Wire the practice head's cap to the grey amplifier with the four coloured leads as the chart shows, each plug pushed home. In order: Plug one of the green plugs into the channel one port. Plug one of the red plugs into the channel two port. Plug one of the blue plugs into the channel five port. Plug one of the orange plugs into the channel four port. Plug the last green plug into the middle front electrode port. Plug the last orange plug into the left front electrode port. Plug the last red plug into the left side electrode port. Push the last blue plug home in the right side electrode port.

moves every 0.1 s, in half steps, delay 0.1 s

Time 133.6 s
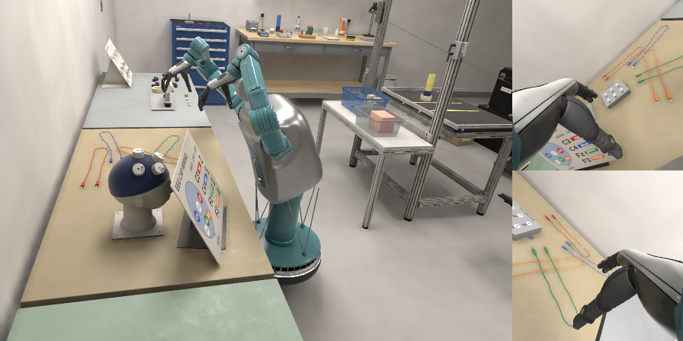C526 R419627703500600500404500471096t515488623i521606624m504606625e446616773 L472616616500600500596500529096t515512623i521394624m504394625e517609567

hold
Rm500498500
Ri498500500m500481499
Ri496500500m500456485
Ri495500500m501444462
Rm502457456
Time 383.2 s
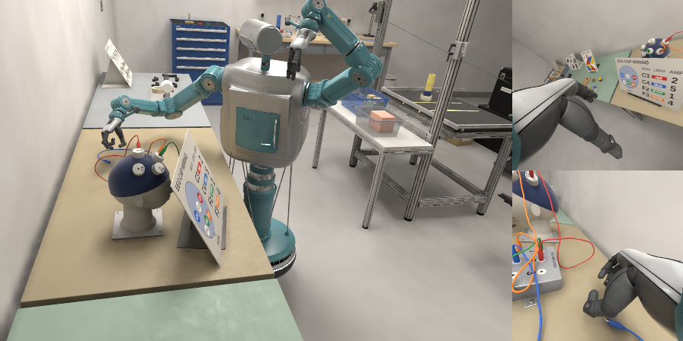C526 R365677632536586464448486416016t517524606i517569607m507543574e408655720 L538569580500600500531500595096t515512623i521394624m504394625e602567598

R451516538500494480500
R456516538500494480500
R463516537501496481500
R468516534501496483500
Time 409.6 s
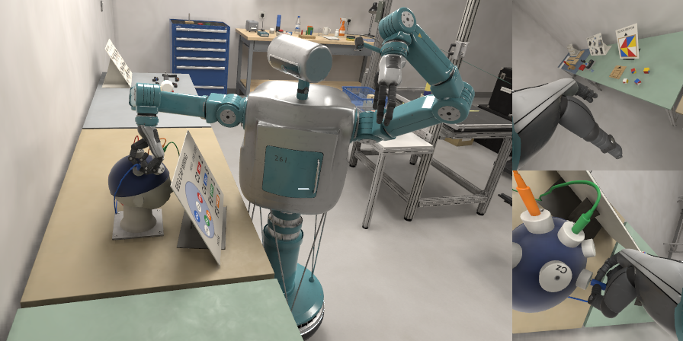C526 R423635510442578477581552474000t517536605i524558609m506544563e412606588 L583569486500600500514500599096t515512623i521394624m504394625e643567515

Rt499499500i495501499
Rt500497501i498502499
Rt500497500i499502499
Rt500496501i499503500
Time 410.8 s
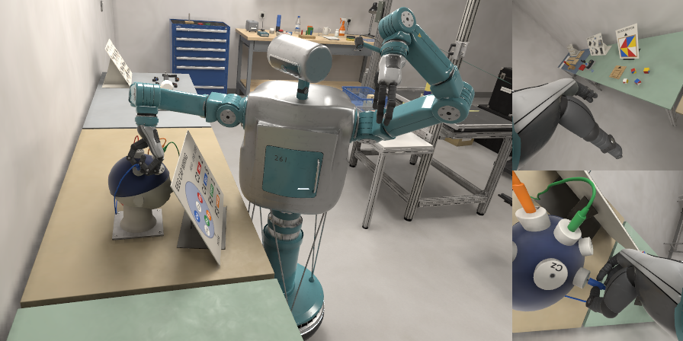C526 R423635509442578477581553474006t517531606i518563608m506543573e412602587 L583569486500600500514500599096t515512623i521394624m504394625e643567515

Rm500501501
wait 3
R498500499t500503500i500497500
Rt500505500i500495500
Ri500495500
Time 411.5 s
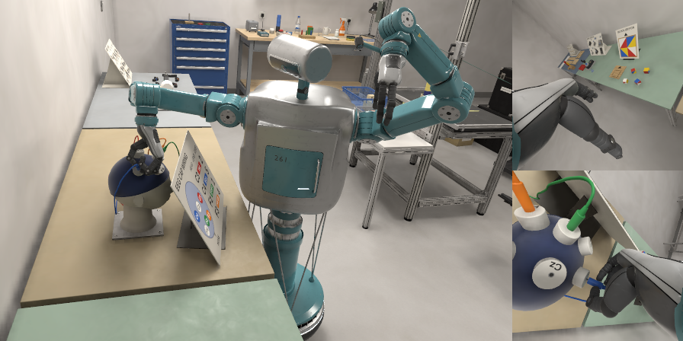C526 R423635508442578477581552474004t517533607i518561608m506544574e412602587 L583569486500600500514500599096t515512623i521394624m504394625e643567515

Rt501499500i501494500
Ri500499499
Rt501504497i501494496m500500499
Rt501512493i502490493m500500497
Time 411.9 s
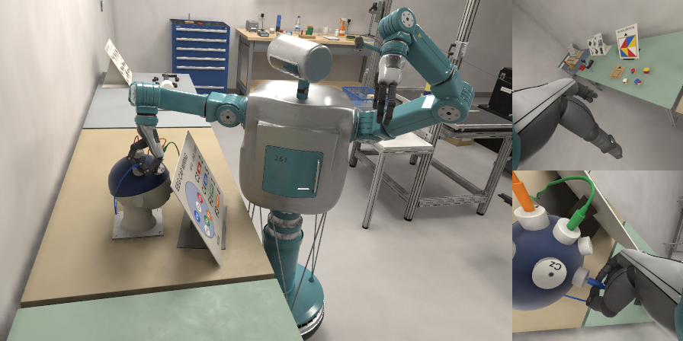C526 R423635508442578477581552474003t518533607i518558608m506544574e412602587 L583569486500600500514500599096t515512623i521394624m504394625e643567515

Rt502516491i503486491
Rm500500497
Rt502515492i503486492m500500497
Rm500500497
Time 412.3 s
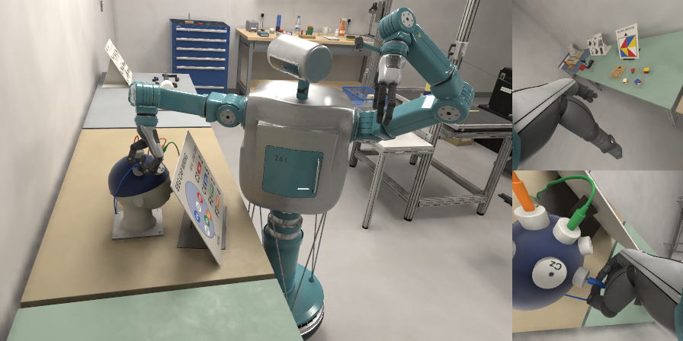C526 R423635508442578477581552474000t518535605i519556607m506544570e412602587 L583569486500600500514500599096t515512623i521394624m504394625e643567515

Rm500500497
Rm500500497
hold
Rm500500497
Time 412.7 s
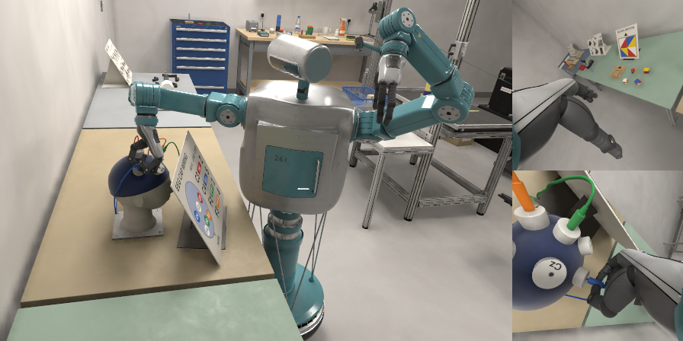C526 R423635508442578477581552474000t518536605i519556607m507544567e412602587 L583569486500600500514500599096t515512623i521394624m504394625e643567515

hold
Rm500500497
hold
R499500502498502496500
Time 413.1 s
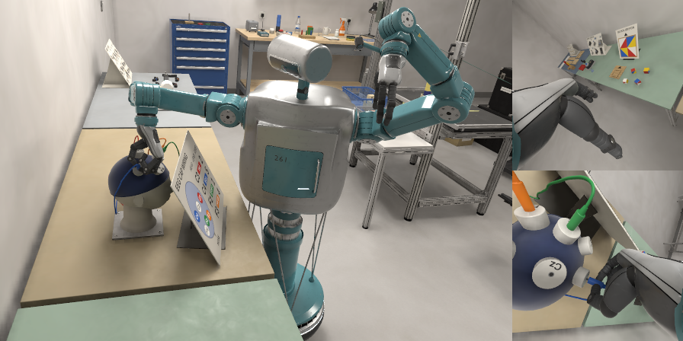C526 R423635508442578477581552474000t518536605i519556607m507544564e412602587 L583569486500600500514500599096t515512623i521394624m504394625e643567515

R497502505496504495500
R497504508496502495500
R496506509
R495508511
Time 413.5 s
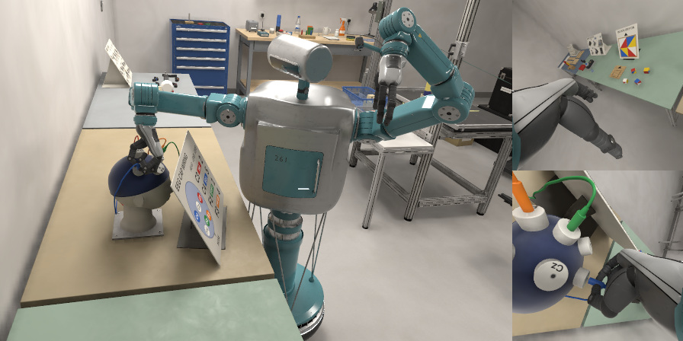C526 R423635509444579476582549472000t517536605i519556607m507544563e412606588 L583569486500600500514500599096t515512623i521394624m504394625e643567515

R496510514500500500500
R496510514
R495512516
hold
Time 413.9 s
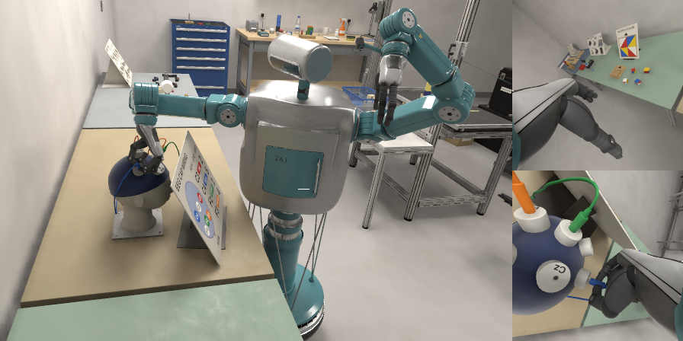C526 R423635510444579475582549471000t515536605i519557607m507544563e412610589 L583569486500600501514500599096t515512623i521394624m504394625e643567515

R495510516500500500500
R495510516
R495510516
R496508509
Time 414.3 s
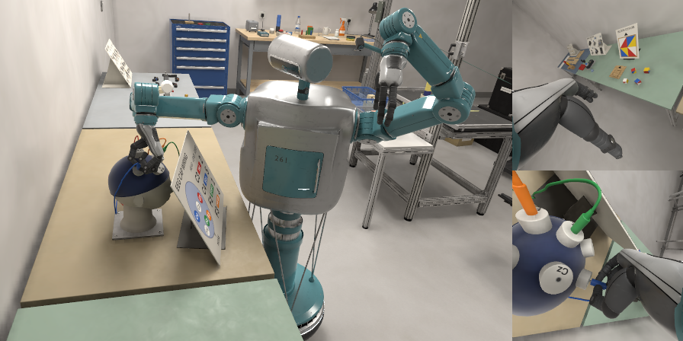C526 R423635510444579475582548470000t514537605i518557608m507544563e412612589 L583569485500600501514499599096t515512623i521394624m504394625e643567515

R496506502504500500500
R496506502
hold
R495506504502498501500
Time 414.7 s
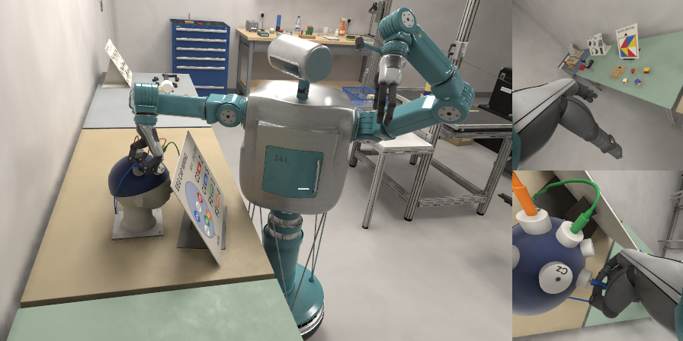C526 R423635510444579476582549470000t515536605i518557608m507544563e412609589 L583569486500600500514500599096t515512623i521394624m504394625e643567515

hold
R497506505
hold
hold
R497506505503500499500
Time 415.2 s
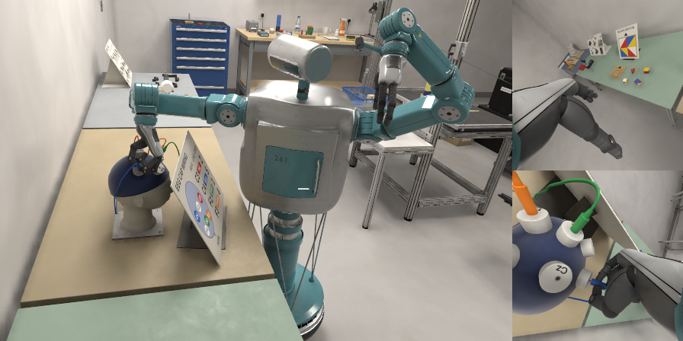C526 R423635510444579476582549471000t516536605i518557608m507544563e412609588 L583569486500600500514500599096t515512623i521394624m504394625e643567515

R498504506504502498500
R497506508
R497508512500500500500
R495508518497500501500
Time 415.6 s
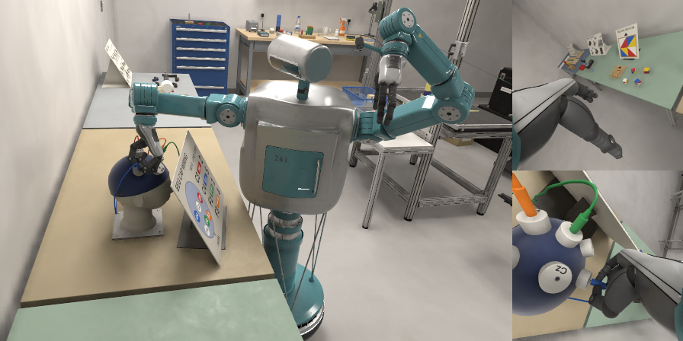C526 R423635510444580477582549471000t515536605i518557608m507544563e412609588 L583569486500600500514500599096t515512623i521394624m504394625e643567515

R495508523496500500500
R497508519500498500500
R501508513503496502500
R502510508505498503500
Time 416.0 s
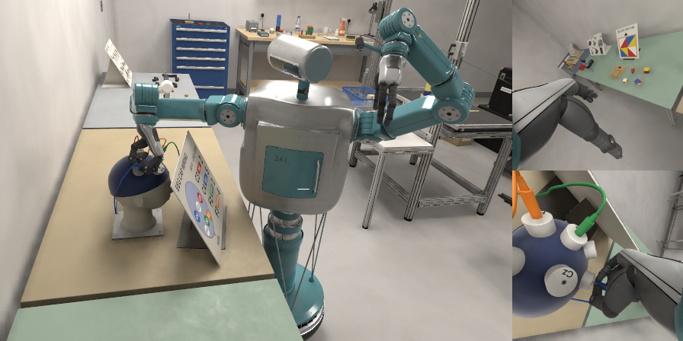C526 R423636512444579475582548470000t515537605i518558609m507544563e412615589 L583569486500600501514500599096t515512623i521394624m504394625e643567515

R500512507506500502500
R497512505507500500500
R492510505507502497500
R492508505502504497500
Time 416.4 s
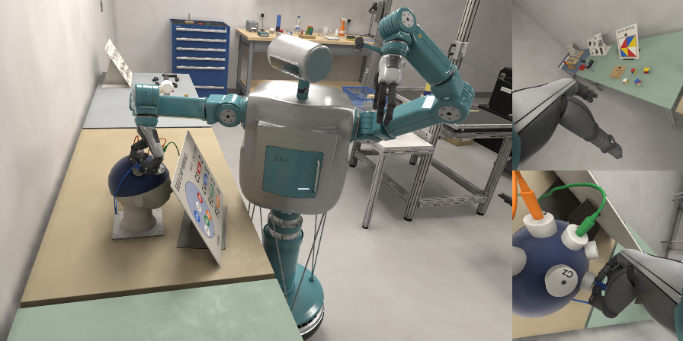C526 R423637512444580478582550472000t516536605i518558608m507544563e412611589 L583569486500600500514500599096t515512623i521394624m504394625e643567515

R491506506499504497500
R490504508497502498500
R491502511497500498500
R493504510499498502500
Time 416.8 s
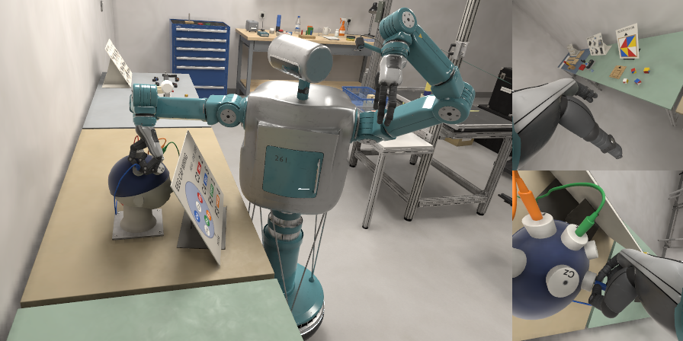C526 R423637512445581478583547469000t516537605i518558608m507544563e412613589 L583569486500600501514500599096t515512623i521394624m504394625e643567515

R499508509502496504500
hold
hold
R498506503
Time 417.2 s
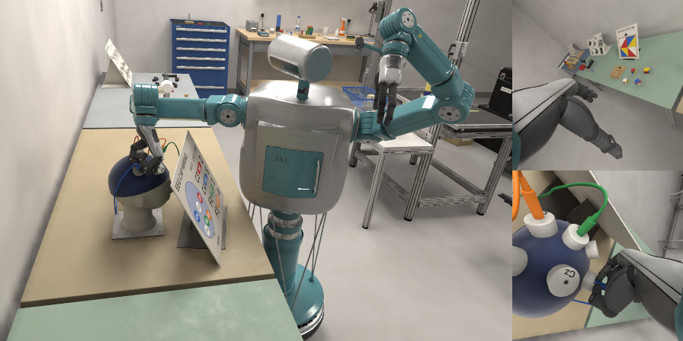C526 R423636512445580476582548470000t516537605i518558608m507544563e412614589 L583569486500600500514500599096t515512623i521394624m504394625e643567515

R498502499
R498500499502500501500
hold
hold
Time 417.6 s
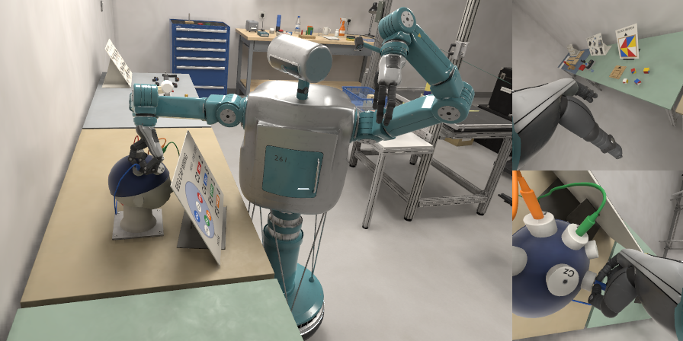C526 R423636512444580477582549471000t517537605i518558608m507544563e412612589 L583569486500600500514500599096t515512623i521394624m504394625e643567515

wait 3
R499500502t501510495i502487493m500501500
Rt500504498i501495498
Rt500499500i500501500m500499500
R500500500t500498500m500499500
Rt501497501i500502500
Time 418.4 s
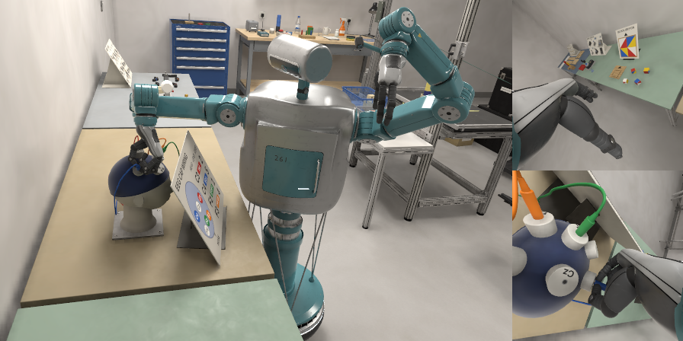C526 R423636512444580477582549471000t516536605i518558609m507545563e412612589 L583569486500600500514500599096t515512623i521394624m504394625e643567515

Rt501497502i500502500
Rt500496501i499504500
Rt499499499
Rt500499499i500502500
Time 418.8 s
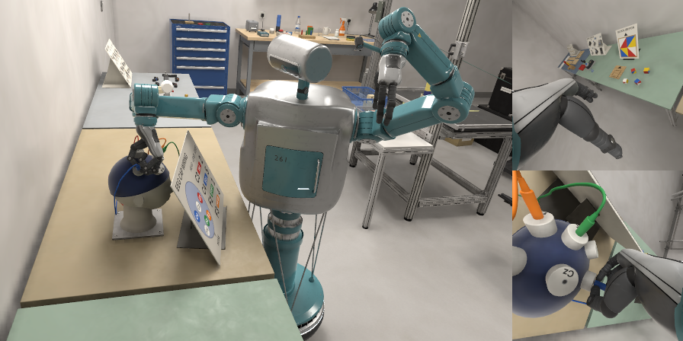C526 R423636512444580477582549471006t517532606i518563609m507544563e412612589 L583569486500600500514500599096t515512623i521394624m504394625e643567515

Rm500500503
Rt501499500i500500499m500500506
R500498496t501499501m500501507
R502496489m500500506
R503494485t500499501m500500505
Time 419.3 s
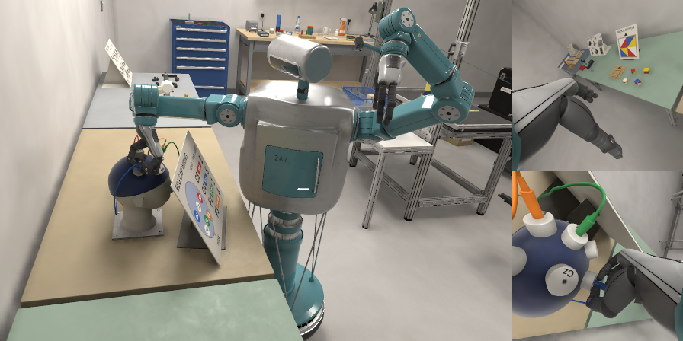C526 R423636511444580477582549471007t518532606i518563608m507544569e412609588 L583569486500600500514500599096t515512623i521394624m504394625e643567515

R503494488m500500502
R503496492m500500502
Rm500500502
hold
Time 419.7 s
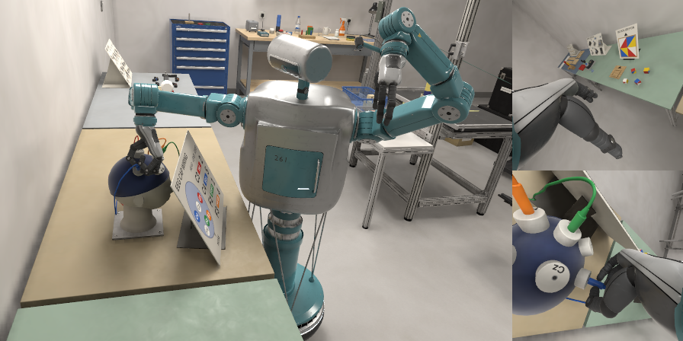C526 R423635509444580478582549471007t518531606i518563608m507544572e412605588 L583569486500600500514500599096t515512623i521394624m504394625e643567515

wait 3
Rt500503500i500497500
Rt500505500i501495500
hold
Rt500498500i501495500
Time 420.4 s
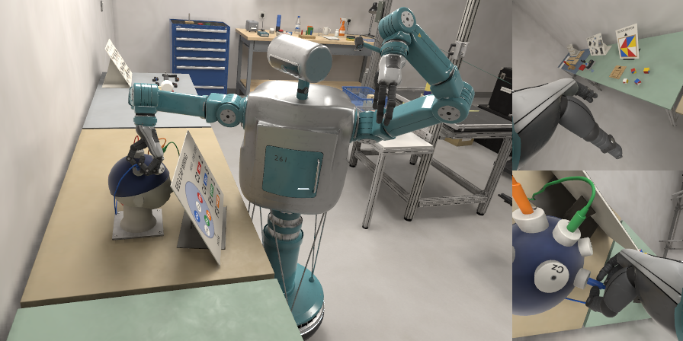C526 R423635509444580477582549471003t517533607i518560608m507544574e412605588 L583569486500600500514500599096t515512623i521394624m504394625e643567515

Ri500495500
Rt500501498i500498498
Rt501508495i501493495m500500497
Rt502515493i503489492
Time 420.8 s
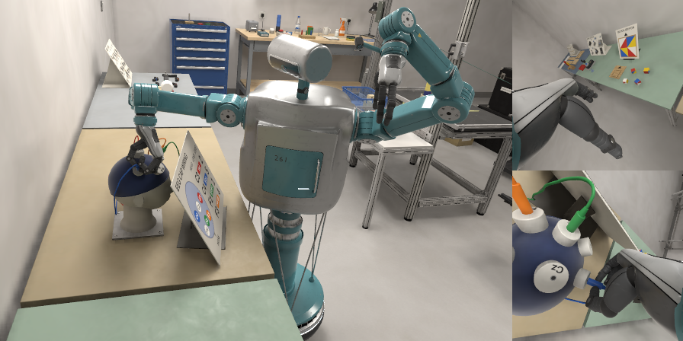C526 R423635509444580477582549471003t517532607i518557608m507544574e412605588 L583569486500600500514500599096t515512623i521394624m504394625e643567515

Rt502515492i503487492m500500497
Rt502515493i503486493m500500497
Ri501486492m500500497
Rm500500497
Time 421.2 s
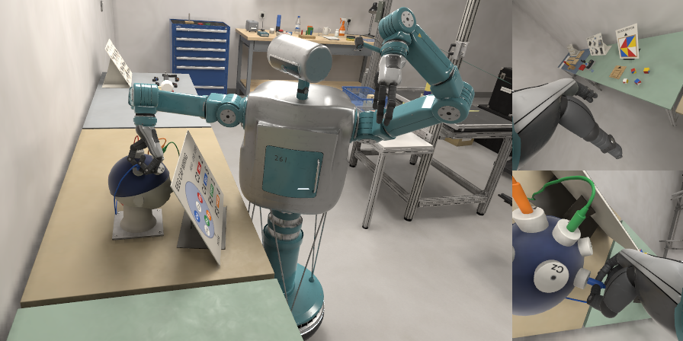C526 R423635509444580477582549471000t518535606i519556607m507544570e412605588 L583569486500600500514500599096t515512623i521394624m504394625e643567515

Rm500500497
hold
Ri502486491m500500497
hold
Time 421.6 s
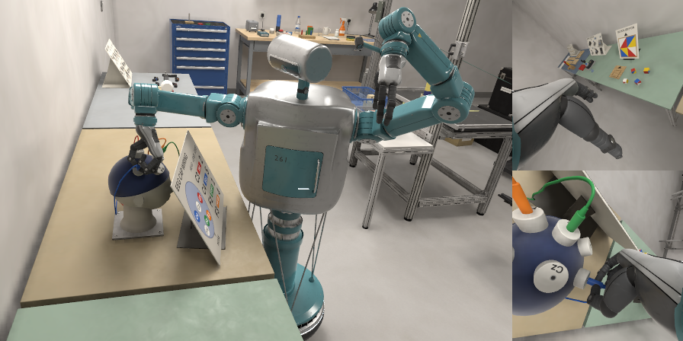C526 R423635509444580477582549471000t518535606i520556607m507544567e412605588 L583569486500600500514500599096t515512623i521394624m504394625e643567515

Rm500500497
R500500500498500499500
R499498502493500496500
R501498503489500495500m500501499
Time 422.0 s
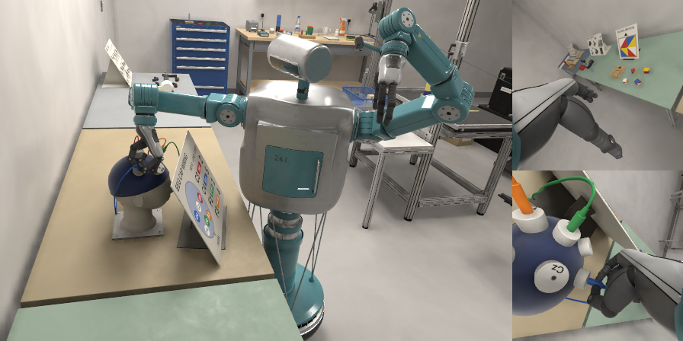C526 R423635509445580476583547470000t518535606i519556607m507544564e412608588 L583569486500600500514500599096t515512623i521394624m504394625e643567515

R498500506489502498500
R498502511494500498500
R499502513496500500500
R496502517496500500500
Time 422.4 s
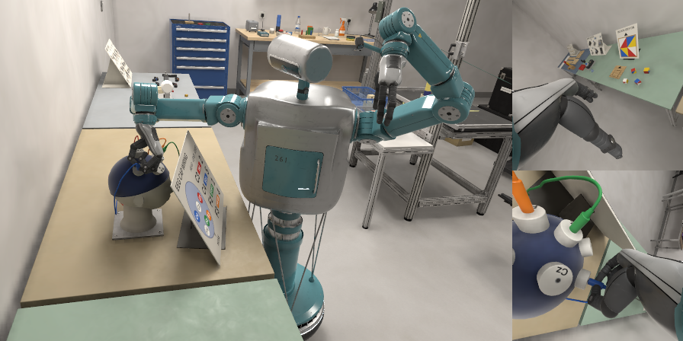C526 R423635510446579471583544467000t516535606i519556607m507545563e412617589 L583569486500600501514500599096t515512623i521394624m504394625e643567515

R500504514499498502500
R502508511502496504500
R502510508505498503500
R501512506507500500500
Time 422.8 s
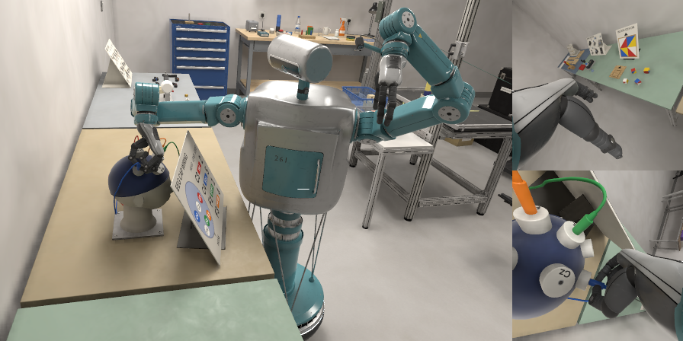C526 R424635510446578469583545467000t515536606i519557608m507545563e412619589 L583569486500600501514500599096t515512623i521394624m504394625e643567515

R497512505508502498500
R494512506
R491510506502502497500
R490506508500504496500
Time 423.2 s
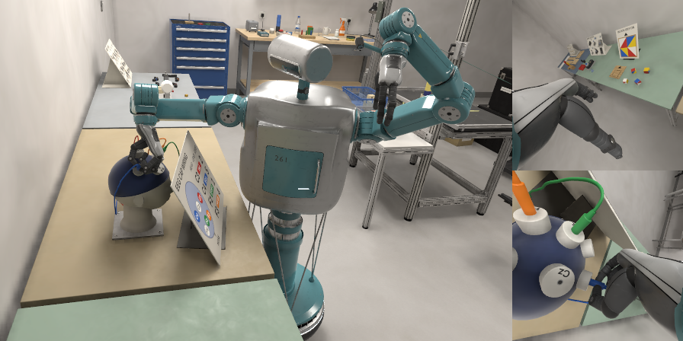C526 R423636510446580473583545468000t515536605i519556607m507545563e412615589 L583569486500600500514500599096t515512623i521394624m504394625e643567515

R491504511498502496500
R491502513496500500500
R496504514499498502500
R500508512502496504500
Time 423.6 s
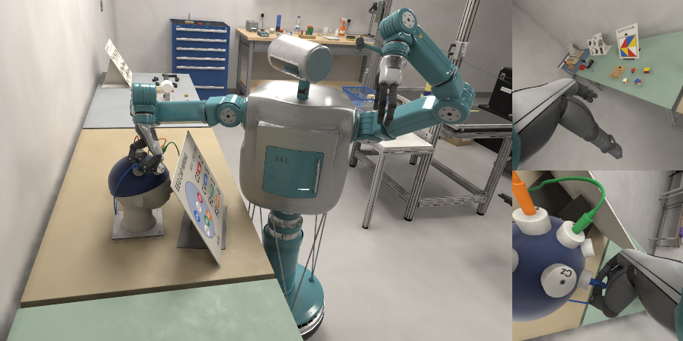C526 R423635510447580471583543466000t515537605i518558608m507545563e412619589 L583569485500600501514499599096t515512623i521394624m504394625e643567515

R500510512
hold
R500504504
R500502500
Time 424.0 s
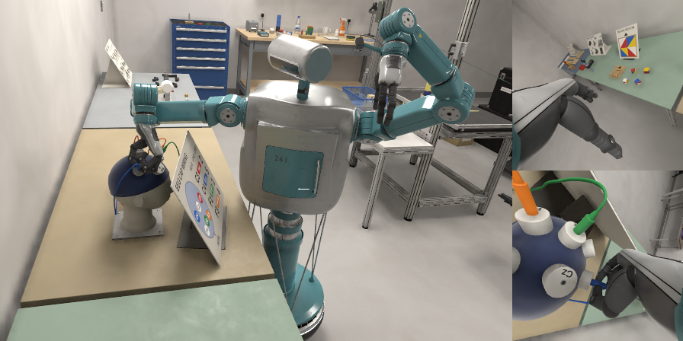C526 R423636511446579471583544467000t514537605i518557608m507545563e412619589 L583569486500600501514500599096t515512623i521394624m504394625e643567515

R500500500502500501500
hold
hold
hold
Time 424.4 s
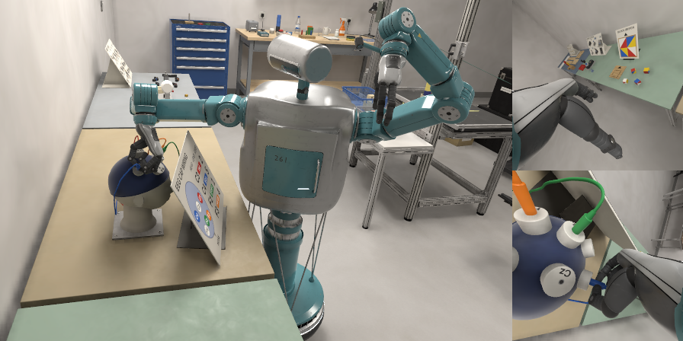C526 R423635510446580472583545467000t516536605i519557608m507545563e412616589 L583569486500600500514500599096t515512623i521394624m504394625e643567515

hold
R500498500
R502496497
hold
R501496498498500499500t502514491
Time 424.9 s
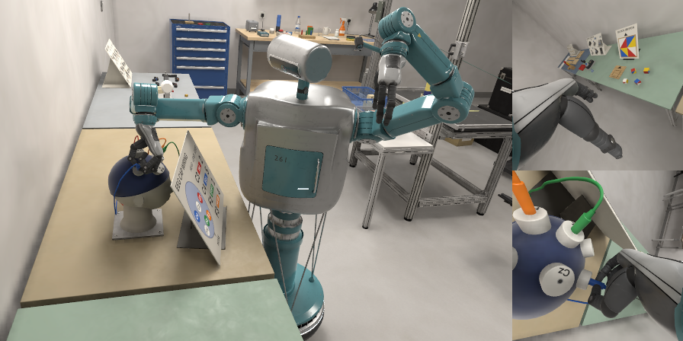C526 R423635510446580473583545467000t517536606i519557608m507545563e412615589 L583569486500600500514500599096t515512623i521394624m504394625e643567515

hold
hold
hold
R500498500t501508496i501492496
R503494502t501500500i500499500
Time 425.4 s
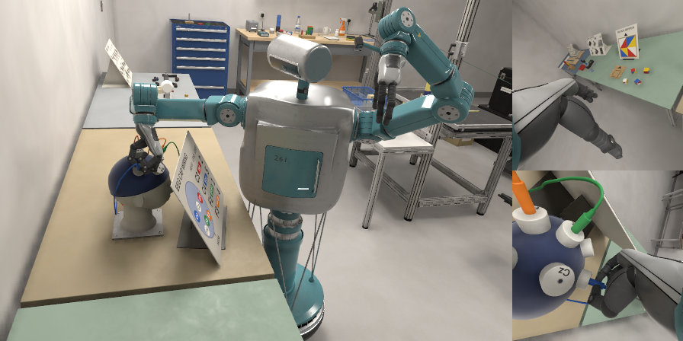C526 R423635510446580472583545467000t516536606i519557608m507545563e412616589 L583569486500600500514500599096t515512623i521394624m504394625e643567515

R518470505t500499500i500501500
R535442508t500498500i500502499
R543430511t500497500i500502499
R540436509501500498500t500492502i499508500m500499505
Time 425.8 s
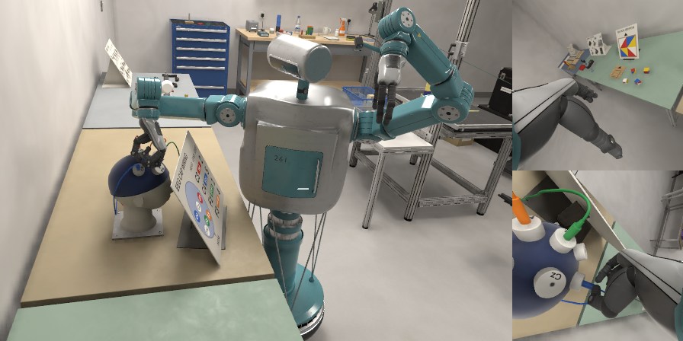C526 R428627511446579472583545467002t516534606i518558607m507545563e412606588 L583569486500600500514500599096t515512623i521394624m504394625e643567515

R524460504t500492499i499510500m500498507
Rt500493500i499509500m500498508
Rm500500506
Rm499501504
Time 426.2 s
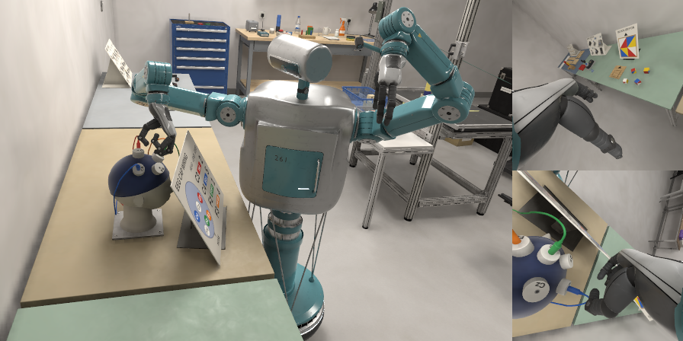C526 R433620512447580472583544467014t516526606i517568608m507542570e412599588 L583569486500600500514500599096t515512623i521394624m504394625e643567515

hold
Rm500500502
Rm500500501
hold
R502496501
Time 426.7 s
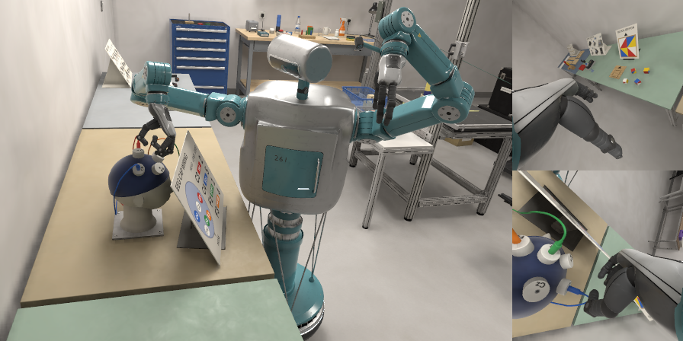C526 R432620512447580472584544467016t517525606i517569608m506543574e412599588 L583569486500600500514500599096t515512623i521394624m504394625e643567515

R511478502
R522456502
R534434503
R540420504
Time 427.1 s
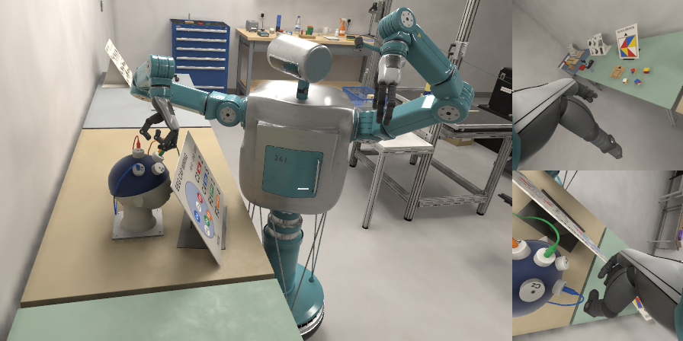C526 R436614512447580472583544467016t517525606i517569608m506543574e413594588 L583569486500600500514500599096t515512623i521394624m504394625e643567515

R544414505
R543416504
R534432503
R522452502
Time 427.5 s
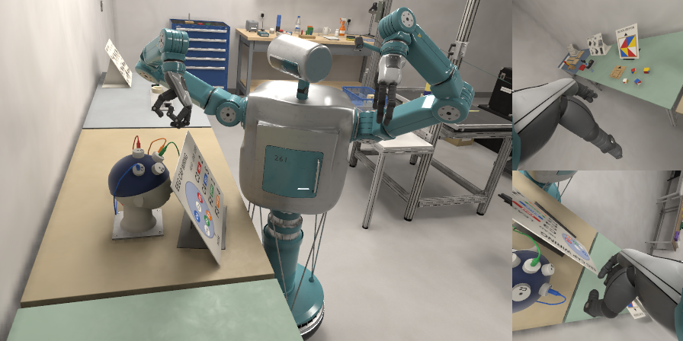C526 R446594513447580472583544467016t517525606i517569608m506543574e420573588 L583569486500600500514500599096t515512623i521394624m504394625e643567515

R511476502
R503492499
hold
R500500500
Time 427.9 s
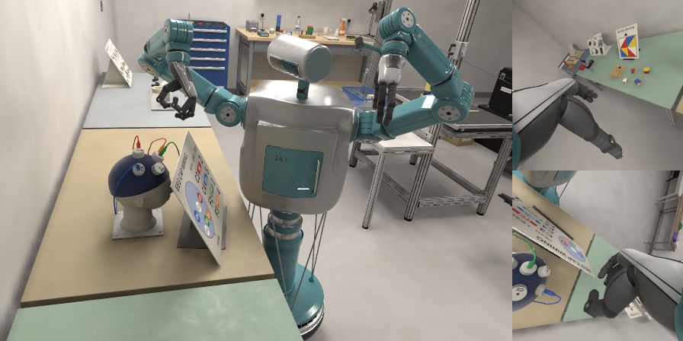C526 R447591513447580472584544467016t517525606i517569608m506543574e422570588 L583569486500600500514500599096t515512623i521394624m504394625e643567515

hold
hold
hold
hold
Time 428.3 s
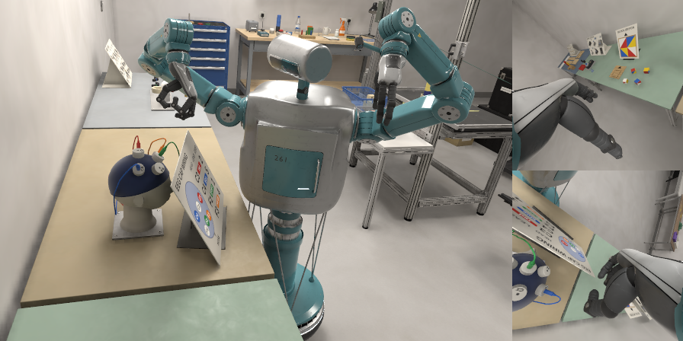C526 R447591513447580472584544467016t517525606i517569608m506543574e422570588 L583569486500600500514500599096t515512623i521394624m504394625e643567515

hold
hold
hold
hold
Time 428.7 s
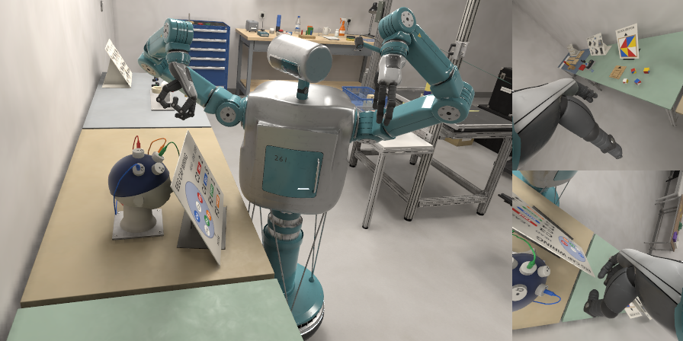C526 R447591513447580472584544467016t517525606i517569608m506543574e422570588 L583569486500600500514500599096t515512623i521394624m504394625e643567515

done
